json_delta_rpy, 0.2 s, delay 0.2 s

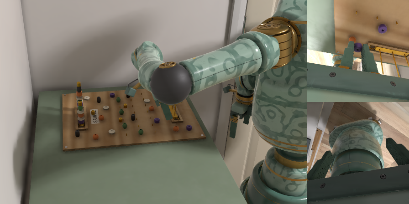R 228 -60 715, 0 0 -100, 0 -100 0, 110. L 335 293 908, -23 -25 -94, 73 -69 0, 17. Base. Camera -252 1215 1583, 49 -71 -50, -81 -59 3

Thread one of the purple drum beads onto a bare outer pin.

{"left": {"position": {"x": 10.0, "y": -27.7, "z": 14.4}, "grip": 0.00}}
